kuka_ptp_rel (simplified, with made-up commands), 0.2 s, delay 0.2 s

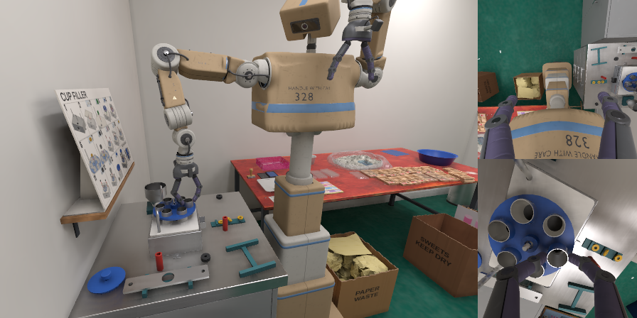R joints -10 101 -49 115 -30 -11 -8, 139 -532 1006, 0 0 -100, -38 93 0, 31, tips 0 -24 146, 0 24 146. L joints 160 -13 -118 81 -44 73 -71, 283 -15 1440, 0 0 -100, 0 -100 0, 126, tips 0 75 146, 0 -74 147. Torso joints 740. Base. Camera 941 -549 1409, -92 24 -30, 25 97 0

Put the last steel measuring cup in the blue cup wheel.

R: GRIP(16.4)
